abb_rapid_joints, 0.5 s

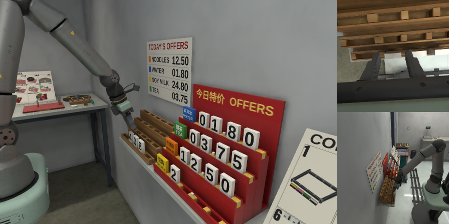R joints -38 13 -22 127 -2 22 19, 480 118 102, 34 0 -94, 1 -100 0, 44. Torso joints 505. Base. Camera 184 -683 408, 50 82 -28, 85 -52 0
MoveAbsJ [-38.2,13.1,-22.3,126.7,-2.3,22.1,18.8], vmax, fine, tool0;
g_MoveTo 43.9;
Set_torso [504.6];
Set_base [0.0,0.0,0.0];

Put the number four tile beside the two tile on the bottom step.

MoveAbsJ [-35.4,18.5,-19.4,128.7,0.8,14.6,16.7], vmax, fine, tool0;
Set_base [0.0,0.1,0.0];
